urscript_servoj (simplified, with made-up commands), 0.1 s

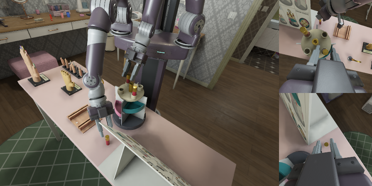R joints -4 41 63 44 75 20 -107, 575 -74 102, 40 37 -84, 68 -73 0, 31. L joints -49 14 32 123 41 -24 -14, 347 -52 243, 51 -19 -84, -35 -94 0, 38. Torso joints 786. Base. Camera 871 96 618, -74 -12 -66, -24 97 9
right: servoj([-0.0783, 0.7119, 1.0912, 0.7661, 1.3007, 0.3570, -1.8691])
right: rq_move(172)
left: servoj([-0.8577, 0.2422, 0.5527, 2.1510, 0.7172, -0.4124, -0.2407])
left: rq_move(152)
set_torso([0.786])
set_base([0.000, 0.000, 0.0000])

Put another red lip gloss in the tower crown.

right: servoj([-0.0775, 0.7748, 1.1012, 0.7023, 1.3215, 0.3551, -1.8921])
left: servoj([-0.8457, 0.2129, 0.4438, 2.2226, 0.8548, -0.3682, -0.3706])
